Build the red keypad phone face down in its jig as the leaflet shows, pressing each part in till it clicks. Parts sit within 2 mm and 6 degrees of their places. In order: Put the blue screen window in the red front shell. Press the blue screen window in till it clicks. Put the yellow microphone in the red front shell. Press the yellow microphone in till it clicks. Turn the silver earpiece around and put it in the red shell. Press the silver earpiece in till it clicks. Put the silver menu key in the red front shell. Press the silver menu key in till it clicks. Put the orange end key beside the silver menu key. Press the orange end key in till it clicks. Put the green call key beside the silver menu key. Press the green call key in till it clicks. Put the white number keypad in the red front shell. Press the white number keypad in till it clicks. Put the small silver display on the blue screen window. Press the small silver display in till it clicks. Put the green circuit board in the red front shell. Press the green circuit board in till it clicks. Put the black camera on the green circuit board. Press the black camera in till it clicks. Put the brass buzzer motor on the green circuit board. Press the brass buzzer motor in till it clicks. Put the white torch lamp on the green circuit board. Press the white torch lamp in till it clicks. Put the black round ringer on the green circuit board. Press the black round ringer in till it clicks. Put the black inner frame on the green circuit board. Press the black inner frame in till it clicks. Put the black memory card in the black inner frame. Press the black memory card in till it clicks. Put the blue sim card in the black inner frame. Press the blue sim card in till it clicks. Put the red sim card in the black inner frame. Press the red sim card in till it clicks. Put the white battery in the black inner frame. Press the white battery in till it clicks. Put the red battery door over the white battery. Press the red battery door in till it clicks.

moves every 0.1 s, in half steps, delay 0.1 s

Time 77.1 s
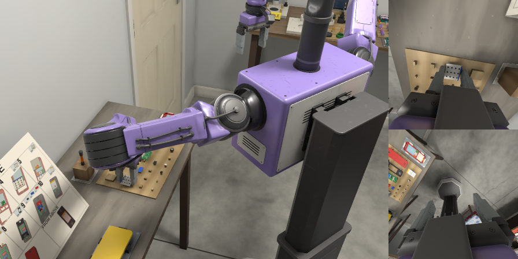C537 R554656569500600500582500558094e638597572 L450738487500600500404500529040e457640415

hold
L500500500500500500497
hold
L500500500500500500497
hold
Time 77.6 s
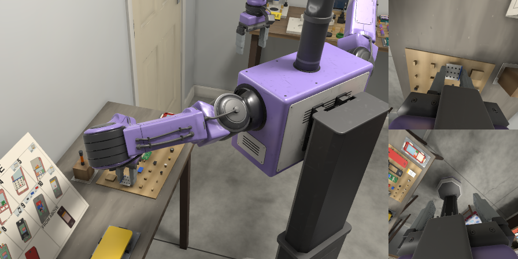C537 R554656569500600500582500558094e638597572 L450738487500600500404500530036e457640415

hold
L500486500
L502468503
L513446521
L525432544
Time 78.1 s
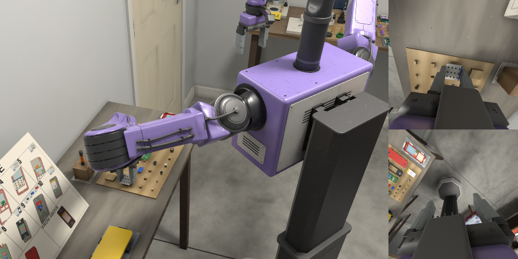C537 R554656569500600500582500558094e638597572 L450735487500600500405500530036e458642412

L538430572
L550438595
L559450608500498500500
L564460617
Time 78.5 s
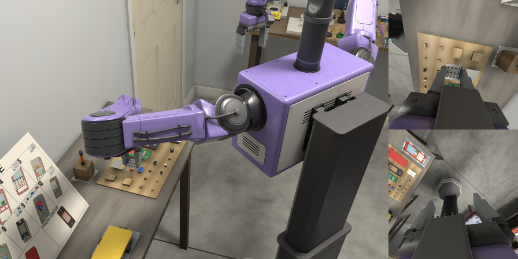C537 R554656568500600500582500558094e638597572 L457724499499600500405499530036e454630427

L565470619
L564480621
L564492621502498499500
L566502623
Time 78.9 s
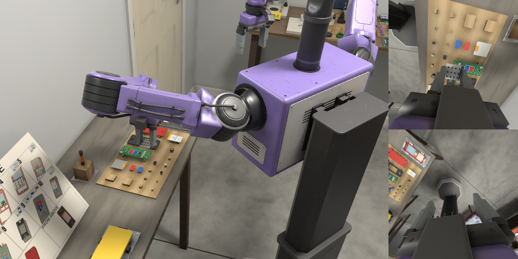C537 R554656569500600500582500558094e638597572 L467719519499600499404499529036e453622451

L566510623
L566516623
L564520621502498499500
L563524620
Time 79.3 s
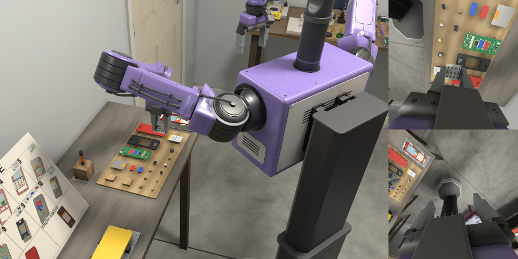C537 R554656569500600500582500558094e638597572 L479721539499600499404500528036e458624473

L562528618
L561530617
L555532609
L549534598
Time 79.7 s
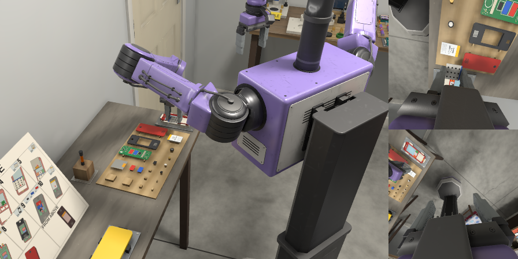C537 R554656569500600500582500558094e638597572 L489725559500600499404500527036e468631492

L538538576
L527538557
L514530532
L505516516
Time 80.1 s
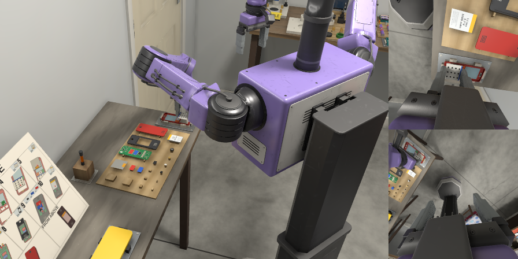C537 R554656569500600500582500558094e638597572 L496731572500600499404500527036e476638501

L499504506503498500500
hold
hold
L499510498
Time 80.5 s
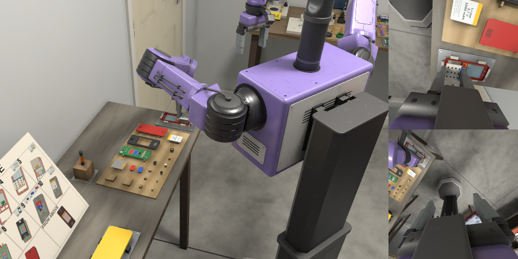C537 R554656569500600500582500558094e638597572 L496733573500600500404500526036e476639502

L497518500
L496524498
L497518500
L500512500
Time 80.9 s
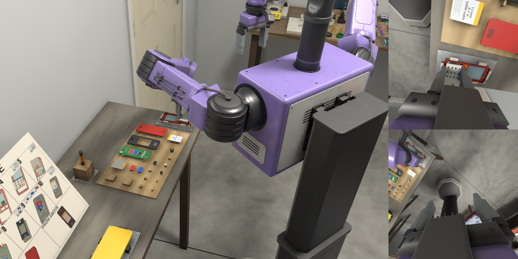C537 R554656569500600500582500558094e638597572 L496735573500600500404500526036e476641502

L502506499500500500505
hold
hold
hold
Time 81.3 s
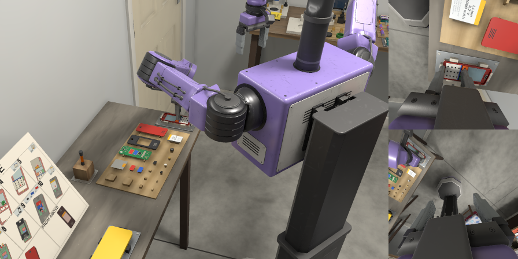C537 R554656569500600500582500558094e638597572 L496736573500600500404500526041e477641502

L500498500
L500488500
L500476500
L500478500
L500486500
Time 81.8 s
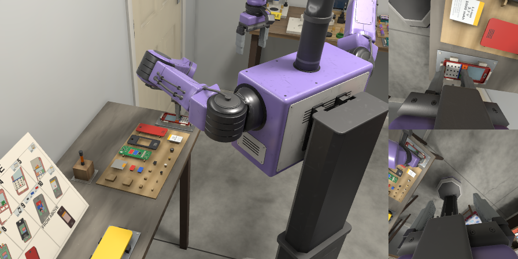C537 R554656569500600500582500558094e638597572 L496734573500600500404500526041e476640502

hold
hold
hold
L500500500500500500460
L500502500
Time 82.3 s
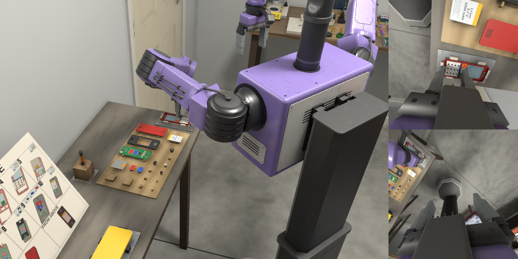C537 R554656569500600500582500558094e638597572 L496733573500600500404500526041e476639502

L500510500
L500516500
L500520500
L500520500
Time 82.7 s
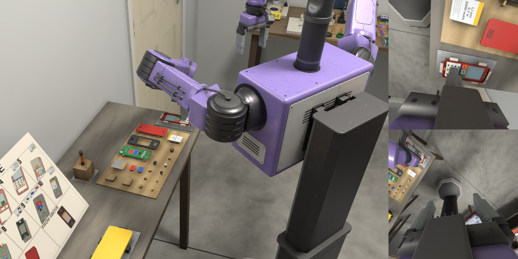C537 R554656569500600500582500558094e638597572 L496735573500600500404500526000e476641502

L500522500
L500524500
L499520498
hold
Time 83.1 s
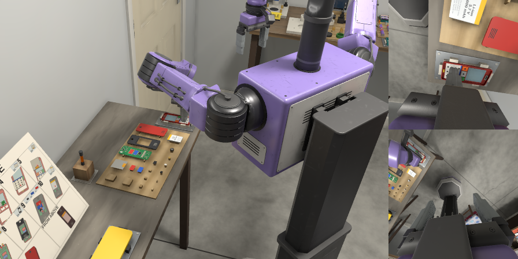C537 R554656568500600500582500558094e638597572 L496737573500600501404499526000e477642502

hold
hold
L499508498
L499496498
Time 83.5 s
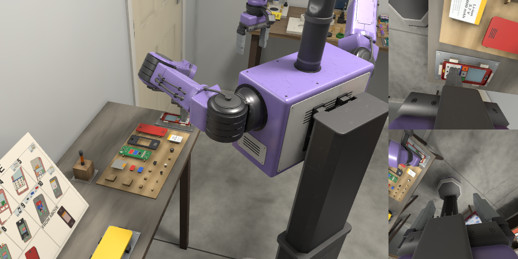C537 R554656568500600500582500558094e638597572 L496737573500600501404499526000e477642502

L499486498
L500474500
L500466500
L498464494
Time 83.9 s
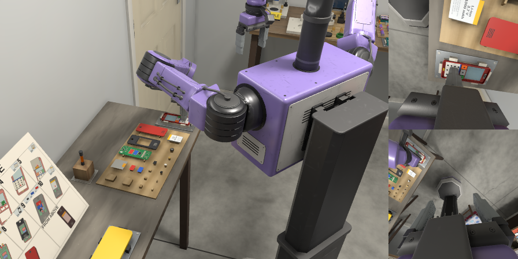C537 R554656569500600500582500558094e638597572 L496734573500600500404500526000e476640502

L479462475
L459460451500500500540
L436466426500500500540
L424472407500500500540
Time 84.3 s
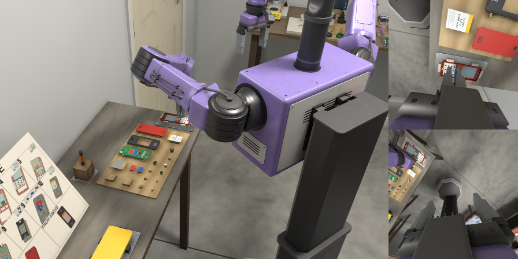C537 R554656569500600500582500558094e638597572 L491728567500600501404499527039e470634495

L417480397499500498516
L415484394e442466401
L413488395499502498500
L413490395
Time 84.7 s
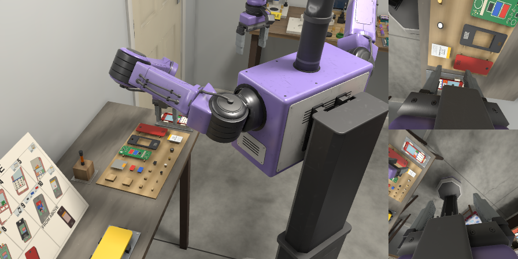C537 R554656569500600500582500558094e638597572 L476725549500600501404500527055e459628478

L414492397498502501500
L413494395498502501500
L413496395
L411498396498504501500
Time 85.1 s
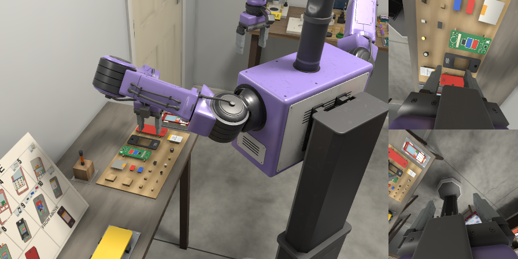C537 R554656569500600500582500558094e638597572 L462723532500600501404500528055e453626460

L413506398
L416516403
L424530410
L435540421
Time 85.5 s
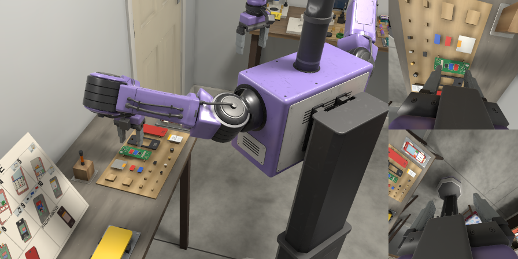C537 R554656569500600500582500558094e638597572 L449724517500600501404500529055e452627446

L452546441
L468548459
L482536479
hold
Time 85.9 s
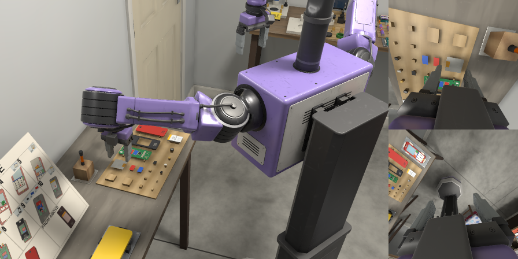C537 R554656569500600500582500558094e638597572 L441733507500600500404500529055e451632438

hold
hold
L503508500500502500500
L501516502
L501526502
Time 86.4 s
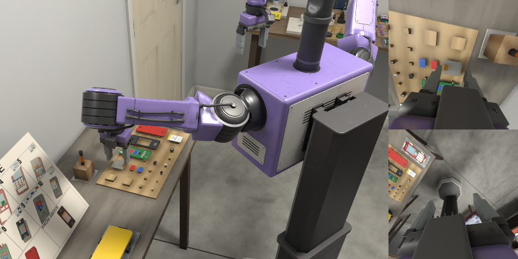C537 R554656569500600500582500558094e638597572 L440734507500600500404500530055e451632438

L501528502
L500520500
hold
L500502500
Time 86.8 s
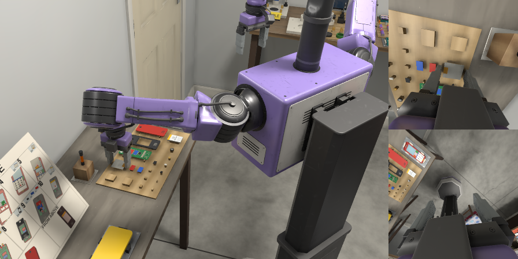C537 R554656569500600500582500558094e638597572 L441738507500600500405500530055e451633440

L502500499500500500497
hold
L500500500499500498497
hold
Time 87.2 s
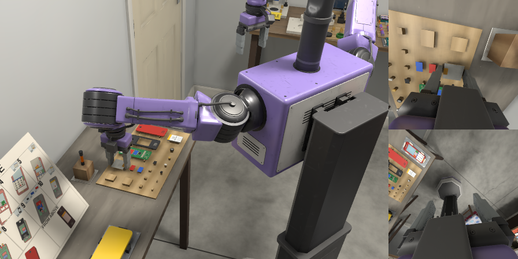C537 R554656569500600500582500558094e638597572 L441738507500600500405500530049e451633440

L500500500500500500497
hold
L500500500500500500497
hold
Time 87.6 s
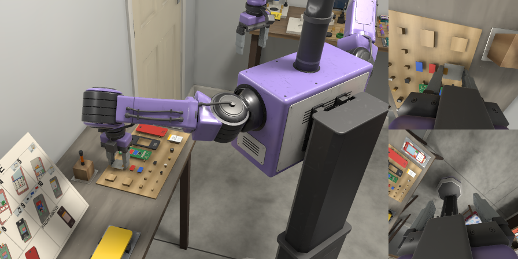C537 R554656569500600500582500558094e638597572 L441739507500600500405500530046e451633440

L500500500500500500497
hold
hold
hold
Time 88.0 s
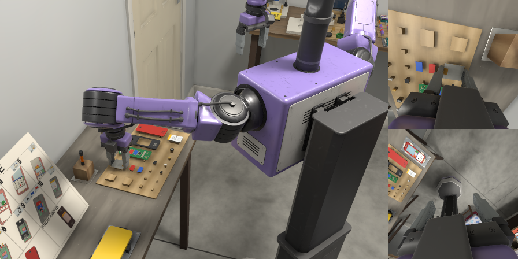C537 R554656569500600500582500558094e638597572 L441739507500600500405500530045e451633440

L500484500
L501468504
L507444517
L519432536
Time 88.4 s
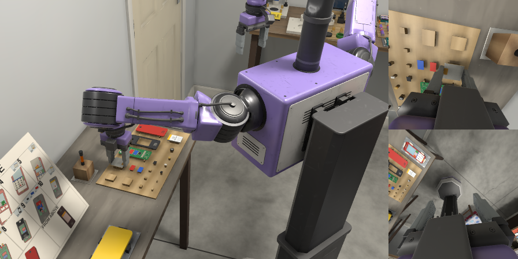C537 R554656569500600500582500558094e638597572 L441734508500600500405500530045e451632439

L536426563
L550432585
L561448599500498500500
L565462606
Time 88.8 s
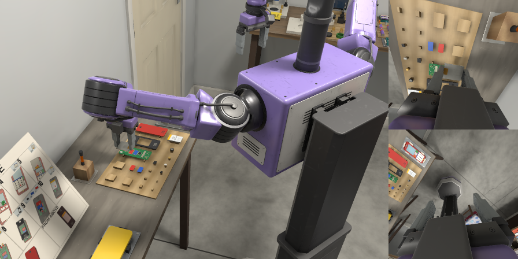C537 R554656569500600500582500558094e638597572 L448723520500600500405500530045e452626447

L568478609
L569490611500498500500
L570502612502496499500
L569510613
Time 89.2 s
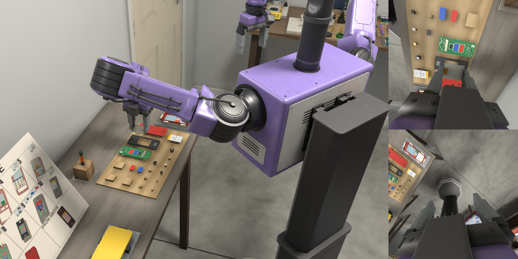C537 R554656569500600500582500558094e638597572 L459720539500600499404500529045e455625465

L569518613
L566522613500498500500
L566526610
L564528607
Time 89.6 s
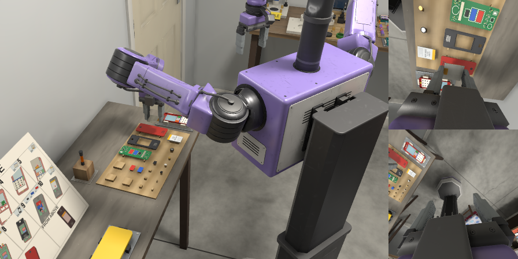C537 R554656569500600500582500558094e638597572 L471723558500600499404501527045e462630484

L557532597
L550534588503500500500
L538538569
L528538551
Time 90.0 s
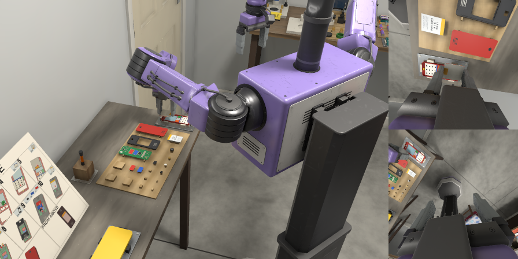C537 R554656569500600500582500558094e638597572 L480728572500600499404501527045e470635496

L514528529
hold
hold
hold
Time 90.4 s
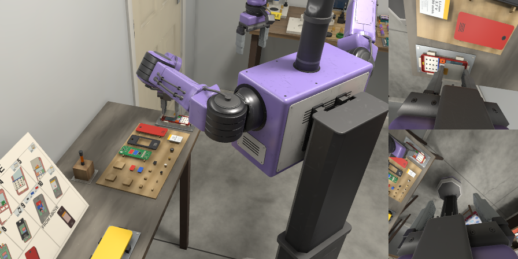C537 R554656569500600500582500558094e638597572 L482732577500600500404500527045e476641502

hold
hold
L500510500
L500520500
L502524499
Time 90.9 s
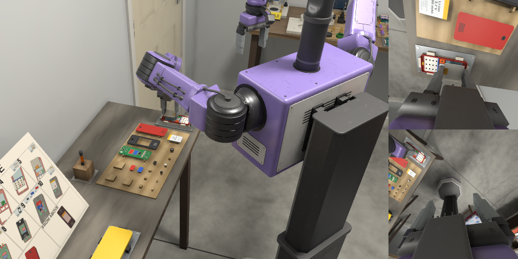C537 R554656569500600500582500558094e638597572 L482733577500600500404500527045e476642502

L500520500
L500512500
L500506500500498500505
hold
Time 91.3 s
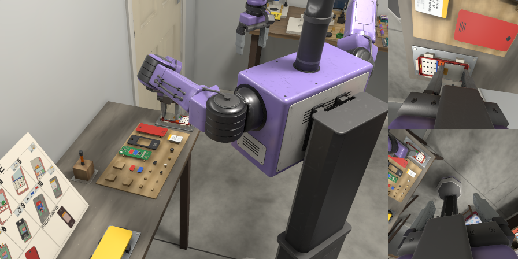C537 R554656569500600500582500558094e638597572 L482736577500600500404500527048e477644502

L500498500
L499488498
L499478498
L500478500
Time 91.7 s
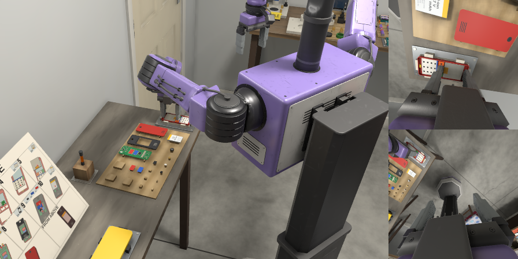C537 R554656569500600500582500558094e638597572 L482736577500600500403500526050e476643502

L500486500
hold
hold
L500500500
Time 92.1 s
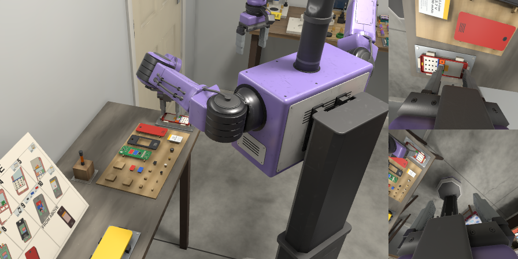C537 R554656569500600500582500558094e638597572 L482733577500600500404500526050e476642502

L500500500500500500460
L500500500500500500460
L500502500500500500471
L500508500
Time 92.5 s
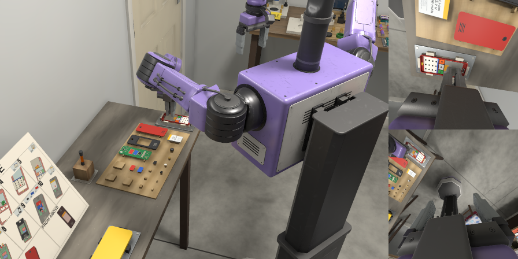C537 R554656569500600500582500558094e638597572 L482733577500600500403500526000e476642502

L500516500
L500520500
L500520500
L502522499
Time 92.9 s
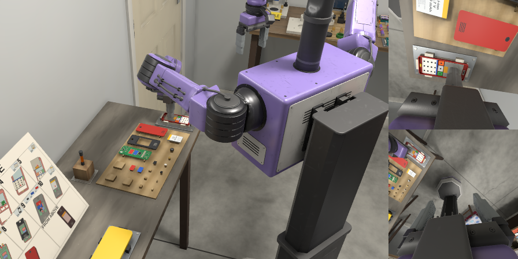C537 R554656569500600500582500558094e638597572 L482736577500600500403500526000e477644502

L502524499
hold
L502518499
hold
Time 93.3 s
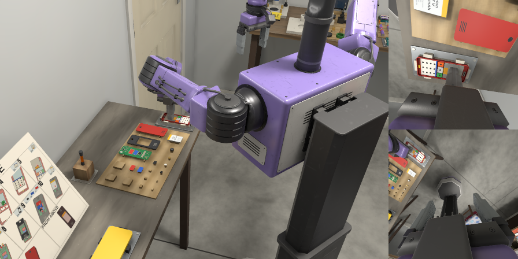C537 R554656568500600500582500558094e638597572 L482737577500600501403499526000e477645502

hold
L500508500
L499496498
L499486498
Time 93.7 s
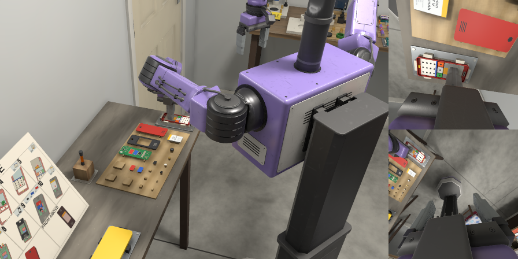C537 R554656568500600500582500558094e638597572 L482737577500600500404500526000e477645502

L500474500
L500466500
L499462496
L490444483
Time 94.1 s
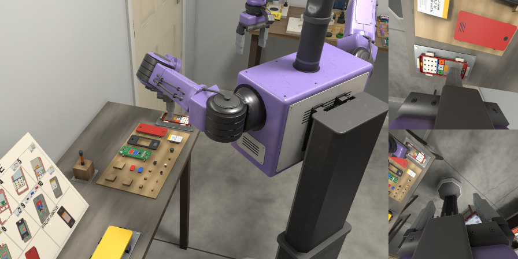C537 R554656569500600500582500558094e638597572 L482732577500600500404500526000e476641501

L481426467500502500540
L470418453500514500540
L467424445500530500539
L466438443500542500500
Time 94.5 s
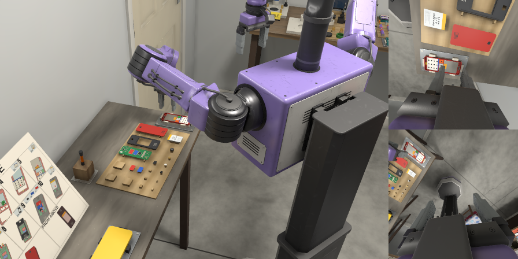C537 R554656569500600500582500558094e638597572 L478720571500600501405500533055e469631494

L467448445499548498500
L469456448497548500500
L469462451497548500500
L470466453498546501500
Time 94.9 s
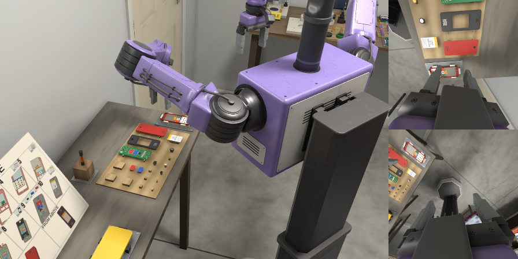C537 R554656569500600500582500558094e638597572 L473712562500600500418500557055e463625484

L470470453500546500500
L470474453500548500500
L468480454500548500500
L468484454500548500500
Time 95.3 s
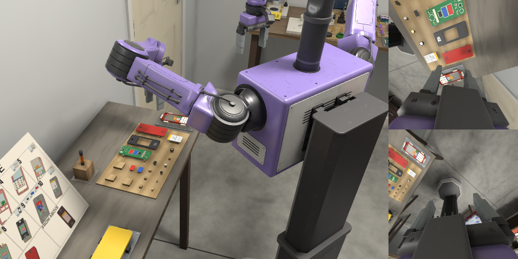C537 R554656569500600500582500558094e638597572 L468707554500600501437499578055e460621475

L468490454497546500500
L468494454497546500500
L467500452498546501500
L469506451500546500500
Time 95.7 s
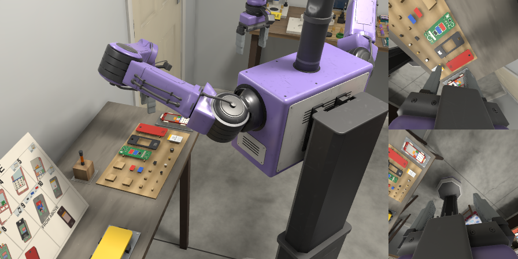C537 R554656569500600500582500558094e638597572 L462706546500600500461500592055e457620468

L470514450500548500500
L472522451500548500500
L473530453500548500500
L477538455500546500500
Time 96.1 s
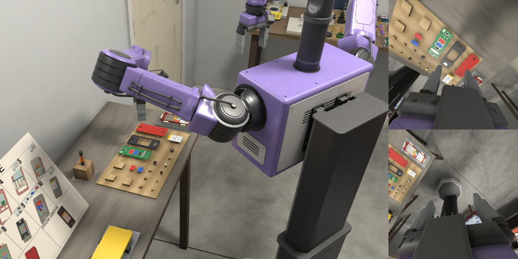C537 R554656569500600500582500558094e638597572 L457709537500600501489499599055e454621460

L480544455499546498500
L484554455498546501500
L485564456498546501500
L488574457500540500500
